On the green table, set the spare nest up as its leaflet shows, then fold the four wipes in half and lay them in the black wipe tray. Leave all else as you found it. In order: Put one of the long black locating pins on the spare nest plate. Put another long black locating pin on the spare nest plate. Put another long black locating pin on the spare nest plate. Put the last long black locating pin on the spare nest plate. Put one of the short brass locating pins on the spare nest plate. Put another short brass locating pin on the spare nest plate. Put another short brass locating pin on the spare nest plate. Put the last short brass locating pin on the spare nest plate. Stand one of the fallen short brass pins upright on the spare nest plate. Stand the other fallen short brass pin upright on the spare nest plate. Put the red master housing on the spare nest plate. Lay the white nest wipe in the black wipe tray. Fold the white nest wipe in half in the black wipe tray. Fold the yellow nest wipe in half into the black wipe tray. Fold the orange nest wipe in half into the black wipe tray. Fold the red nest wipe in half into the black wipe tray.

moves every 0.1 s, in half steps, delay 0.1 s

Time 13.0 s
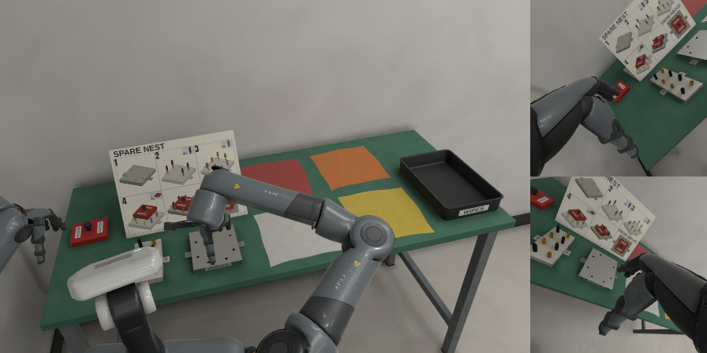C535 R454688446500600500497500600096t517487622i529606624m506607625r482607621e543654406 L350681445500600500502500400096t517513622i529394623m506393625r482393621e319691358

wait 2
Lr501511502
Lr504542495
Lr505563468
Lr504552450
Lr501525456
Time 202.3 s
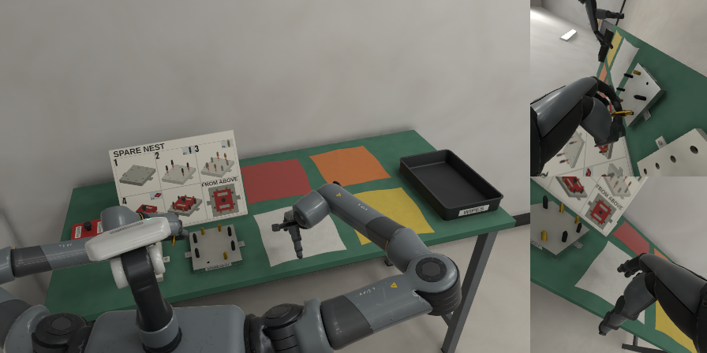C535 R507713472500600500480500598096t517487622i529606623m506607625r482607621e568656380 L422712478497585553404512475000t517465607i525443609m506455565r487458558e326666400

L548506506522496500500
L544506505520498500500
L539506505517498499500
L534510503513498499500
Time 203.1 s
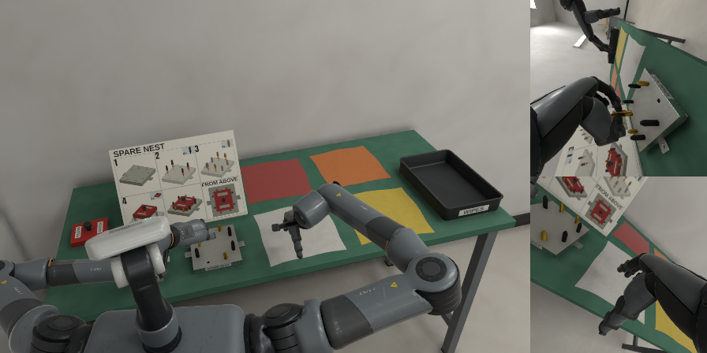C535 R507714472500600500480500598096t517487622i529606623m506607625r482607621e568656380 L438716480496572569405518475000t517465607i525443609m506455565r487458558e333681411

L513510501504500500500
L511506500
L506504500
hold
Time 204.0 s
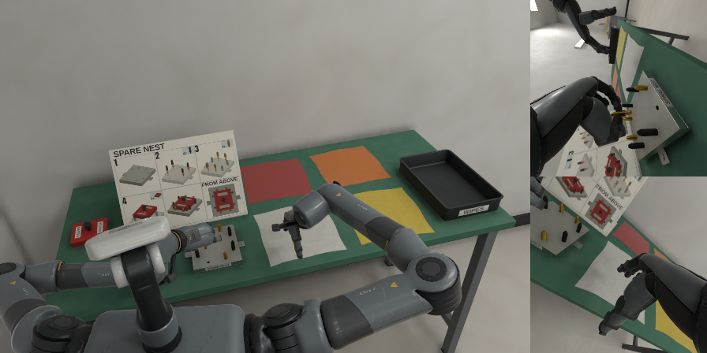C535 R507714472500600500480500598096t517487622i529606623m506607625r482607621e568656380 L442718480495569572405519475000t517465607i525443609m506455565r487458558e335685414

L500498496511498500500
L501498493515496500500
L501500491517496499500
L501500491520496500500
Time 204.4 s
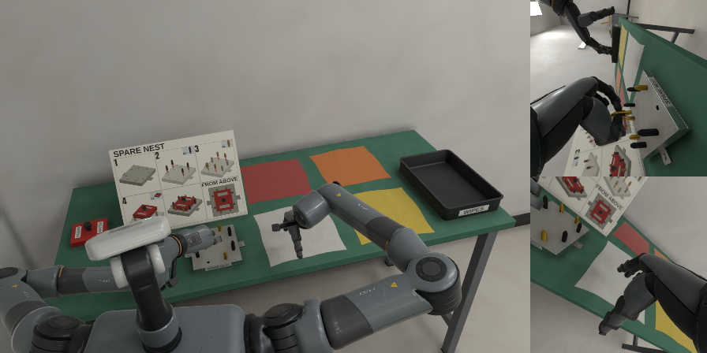C535 R507714472500600500480500598096t517487622i529606623m506607625r482607621e568656380 L442718479494562578406522475000t517465607i525443609m506455565r487458558e335691412

L502500490522496501500
L502502490522496500500t502497499i499504498
L502502490522496500500e504528494
L501502491522496501500
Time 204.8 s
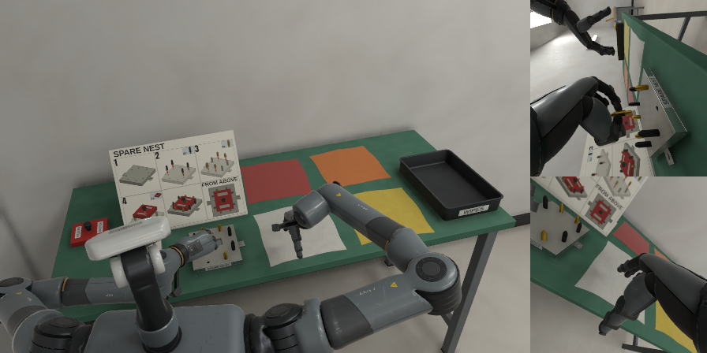C535 R507714472500600500480500598096t517487622i529606623m506607625r482607621e568656380 L442717478492551586406525476000t517465607i525444609m506455565r487458558e336697411

L501500491523496499500
L501502491523496499500
L501502491522496500500
L501502493520496500500
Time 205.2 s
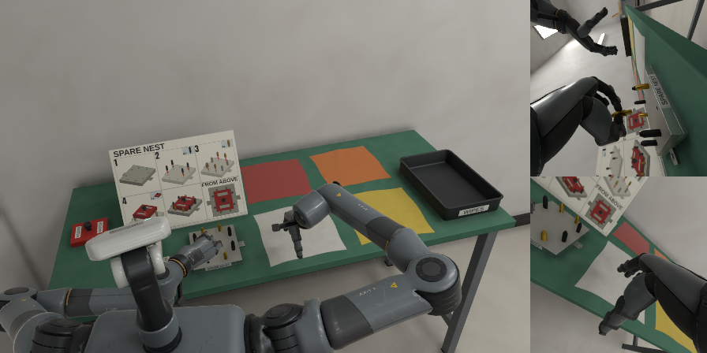C535 R507713472500600500480500598096t517487622i529606623m506607625r482607621e568656380 L442717476489535593407530478000t518466607i525444609m506455565r487458558e337703409

L501500493520496500500
L501500493515496500500
L500500496513496501500
L501500497509498501500
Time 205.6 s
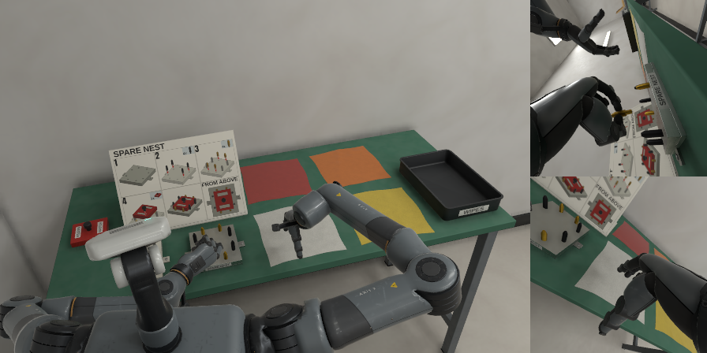C535 R507714472500600500480500598096t517487622i529606623m506607625r482607621e568656380 L442717474486522596408533479000t518466607i525444609m506455565r487458558e339708408

L501502497504500500500
hold
L500500500
hold
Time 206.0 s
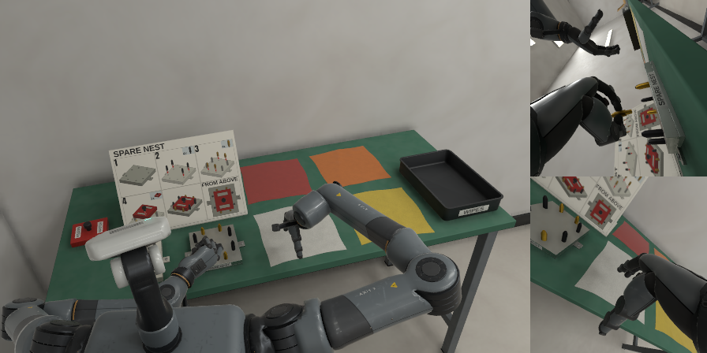C535 R507714472500600500480500598096t517487622i529606623m506607625r482607621e568656380 L442717474485518597408534480000t518466607i525444609m506455565r487458558e339709408

hold
L500502500
L500504500
L500508500e501496502
L500510500499500503500
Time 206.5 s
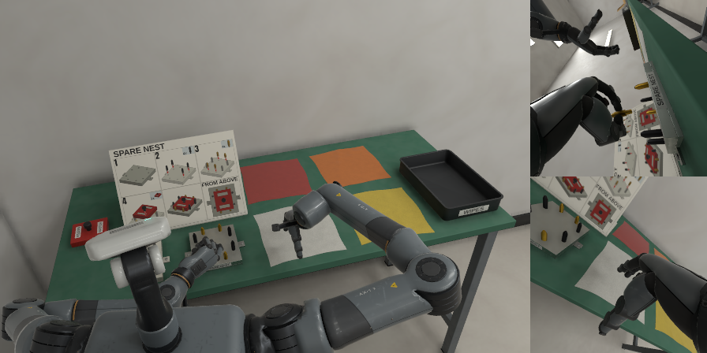C535 R507713472500600500480500598096t517487622i529606623m506607625r482607621e568656380 L442717474485518597408534480000t518466607i525444609m506455565r487458558e339709408

L500512500
L500516500499500503500
L500518500
L500518500
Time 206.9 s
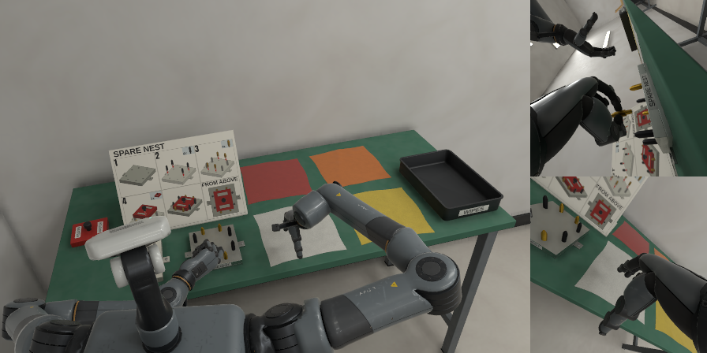C535 R507714472500600500480500598096t517487622i529606623m506607625r482607621e568656380 L442721474485518597407532480000t518466607i525444609m506455565r487458558e340709408

L500516500
L500516500500502500500
L500516500
L497512499
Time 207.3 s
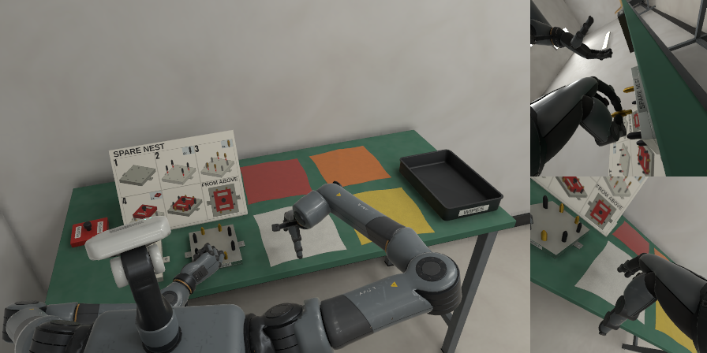C535 R507714472500600500480500598096t517487622i529606623m506607625r482607621e568656380 L442724474486518597407532480000t518466607i525444609m506455565r487458558e340711407

L499508498
L500506500
hold
hold
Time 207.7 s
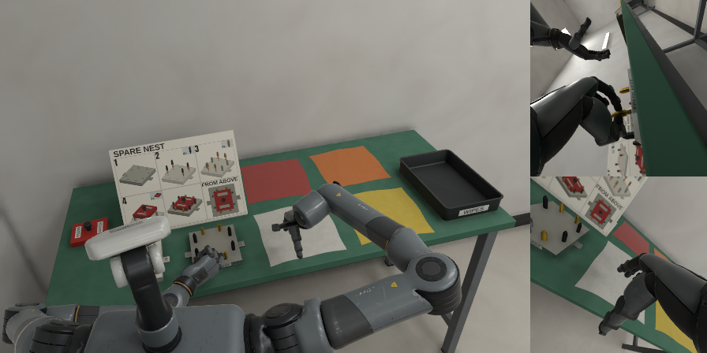C535 R507714472500600500480500598096t517487622i529606623m506607625r482607621e568656380 L442726474486518597407532480000t518466607i525444609m506455565r487458558e340712406

hold
L498500501
L497502499
L497504499
L500504500
L500506500
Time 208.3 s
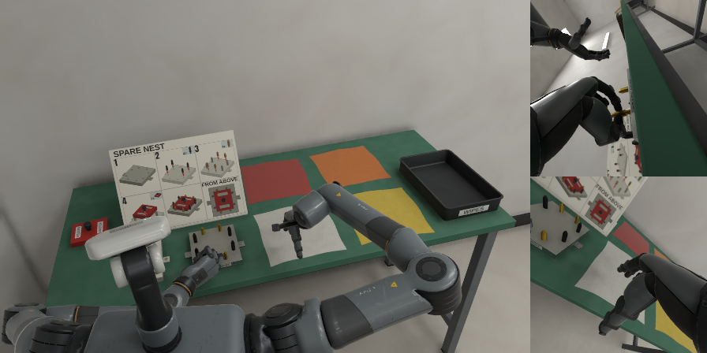C535 R507714472500600500480500598096t517487622i529606623m506607625r482607621e568656380 L442727474486518597407532480000t518466607i525444609m506455565r487458558e340712406

L500506500
L500506500
hold
L500502500t500498500i500503499m500500501
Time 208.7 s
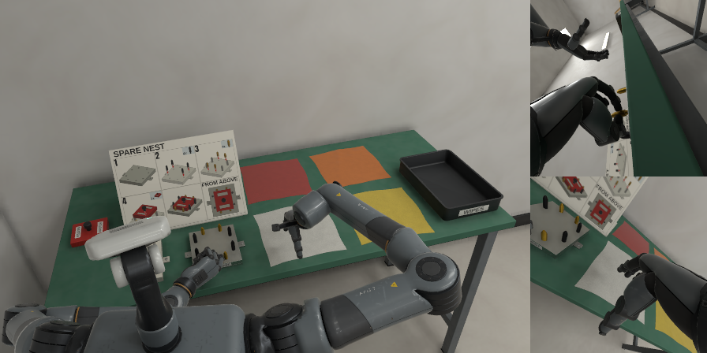C535 R507713472500600500480500598096t517487622i529606623m506607625r482607621e568656380 L442728474486518597407532480000t518466607i525444609m506455565r487458558e340712406

Li500502499m500500502r500500501
Lm500501503r500501502
L500500500
Lr500501502
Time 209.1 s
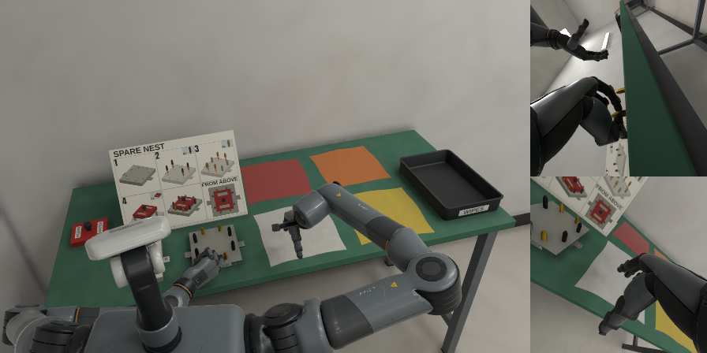C535 R507714472500600500480500598096t517487622i529606623m506607625r482607621e568656380 L442728474486518597407532480000t517466608i525444609m506456567r487458559e340712406

L500502500
L500504500
L500504500
L500504500
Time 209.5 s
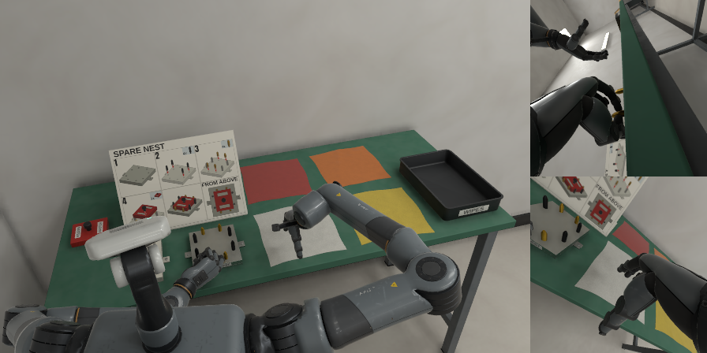C535 R507714472500600500480500598096t517487622i529606623m506607625r482607621e568656380 L442729474486518597407532480000t517466608i525444609m506456568r487459561e340713406

hold
hold
hold
Lt500499499i500501499
Lt501500500i500501500
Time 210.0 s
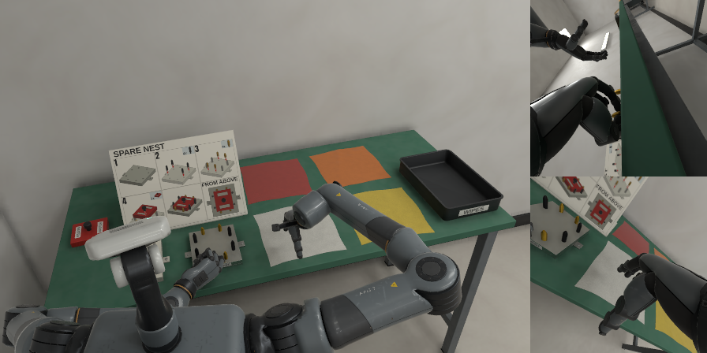C535 R507714472500600500480500598096t517487622i529606623m506607625r482607621e568656380 L442729474486518597407532480000t517466608i525444609m506456568r487459561e340713406

Lt500501500i500499500
Lt500502500i500498500
Lt500503500i500497500
Lt500503500i500497500
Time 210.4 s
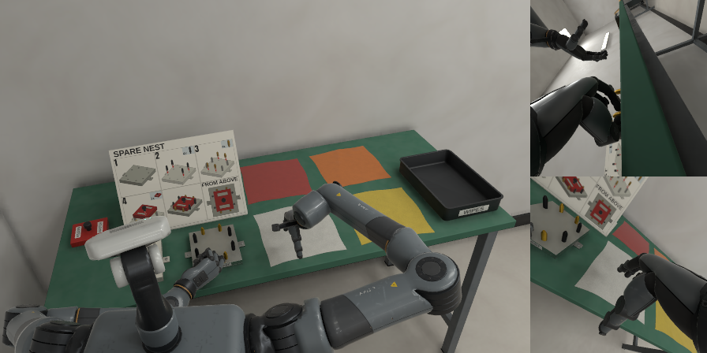C535 R507714472500600500480500598096t517487622i529606623m506607625r482607621e568656380 L442729474486518597407532480003t517468608i525442609m506456568r487459561e340713406

Lt500504500i501494500m500500503r500500502
Lm500500505r500501504
Lm500500505r500501505
Li500499500m500500504
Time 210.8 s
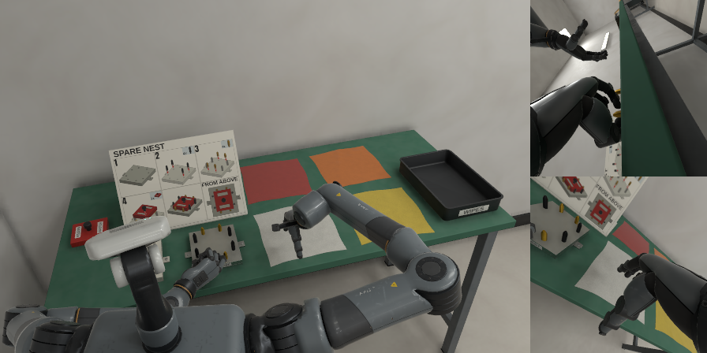C535 R507714472500600500480500598096t517487622i529606623m506607625r482607621e568656380 L442729474486518597407532480009t517471608i525436609m506457571r487460564e340713406

hold
hold
L500496500
L500490500
L500482500e497488508
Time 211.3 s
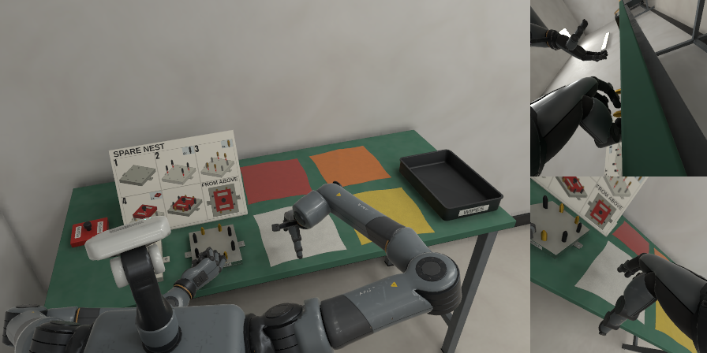C535 R507714472500600500480500598096t517487622i529606623m506607625r482607621e568656380 L442729474486518597407532480009t517472608i526436609m506457574r487460566e340713406

L500474500
L499468498
L499466498
L499464498
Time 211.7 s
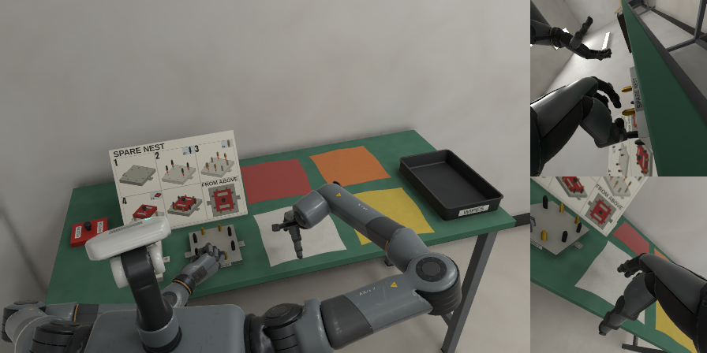C535 R507714472500600500480500598096t517487622i529606623m506607625r482607621e568656380 L442724474486518597407532481009t517472608i526436609m506457574r487460566e339710407

L500464496
L500468496
L500472496
L501478497
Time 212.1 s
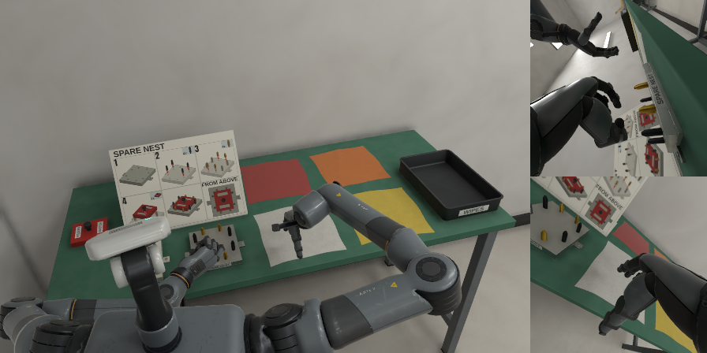C535 R507714472500600500480500598096t517487622i529606623m506607625r482607621e568656380 L442716473486518597407532480009t517472608i526436609m506457574r487460566e339708408

L499486498r500500501
hold
hold
Lt500499500
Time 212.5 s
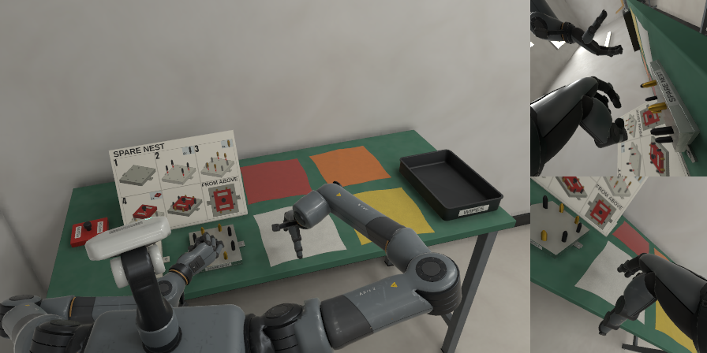C535 R507714472500600500480500598096t517487622i529606623m506607625r482607621e568656380 L442713473486518597407532480009t517472608i526436609m506457574r487460567e338707408

hold
Lt500503500i500497500
L496498500500498500500t500509500i501491500
L492496501497498499500t500512500i501487500
L486492502497496497500t500510500e493488499
L480490500496494495500
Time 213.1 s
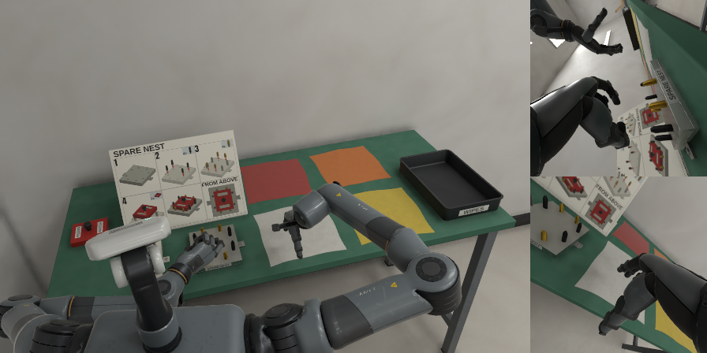C535 R507714472500600500480500598096t517487622i529606623m506607625r482607621e568656380 L441713473485520597408532479024t517481608i526426609m506457574r487460567e338707408

L472486501494492492500
L466482501493490490500
L457480501491488489500
L451478501490486487500
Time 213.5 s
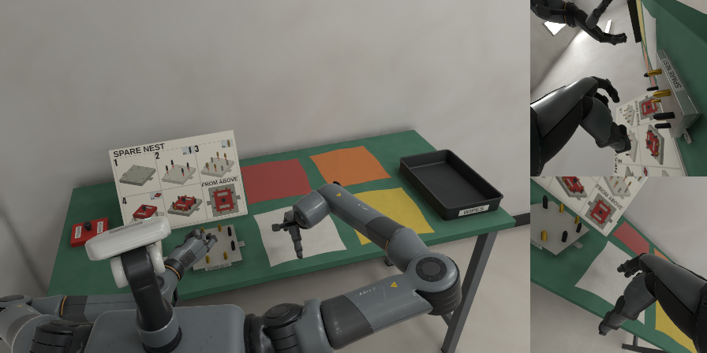C535 R507714472500600500480500598096t517487622i529606623m506607625r482607621e568656380 L434709473480525595411537471029t517484608i527422609m506457574r487460567e335704406

L445476504489484485500e475472478
L440476506489482483500
L437480511486480482500
L435486515485478480500
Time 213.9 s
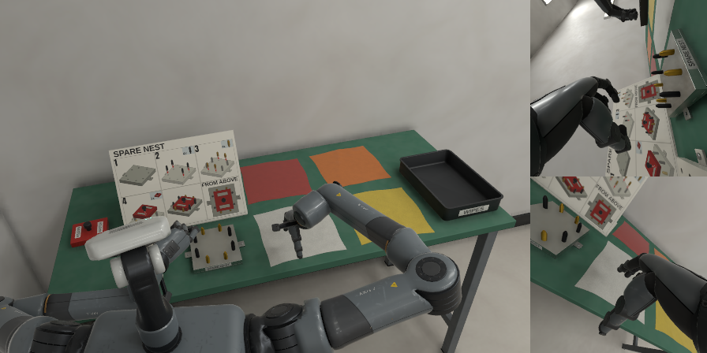C535 R507714472500600500480500598096t517487622i529606623m506607625r482607621e568656380 L421705474472537589421543457029t517484608i527422609m506457574r487460567e329699400

L432490518485478480500
L431494521485478480500e479466472
L431492522484478478500e480460474
L429492523482476477500e483460475
